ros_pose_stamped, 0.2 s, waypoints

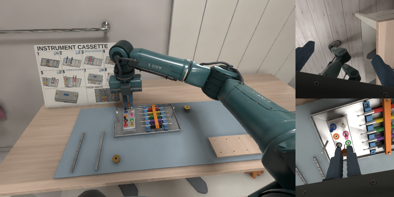R 518 -101 937, 0 -1 -100, -27 -96 1, 9. L 287 423 982, 0 1 -100, 79 -62 0, 110. Base. Camera 109 -30 1310, 71 -27 -65, -35 -94 0
right_pose: {position: {x: 0.5183, y: -0.1014, z: 0.9373}, orientation: {x: 0.991, y: -0.137, z: 0.002, w: 0.004}}
right_gripper: {position: 0.0087}
left_pose: {position: {x: 0.2873, y: 0.4232, z: 0.9820}, orientation: {x: -0.900, y: -0.437, z: -0.004, w: 0.004}}
left_gripper: {position: 0.1100}
base: {forward: 0.0000, left: 0.0000, turn_left: 0.000}

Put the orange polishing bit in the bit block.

right_pose: {position: {x: 0.5310, y: -0.0849, z: 0.9233}, orientation: {x: 0.992, y: -0.124, z: 0.003, w: 0.000}}
right_gripper: {position: 0.0000}
left_pose: {position: {x: 0.2871, y: 0.4231, z: 0.9827}, orientation: {x: -0.901, y: -0.434, z: -0.003, w: 0.004}}
base: {forward: -0.0001, left: -0.0007, turn_left: 0.000}
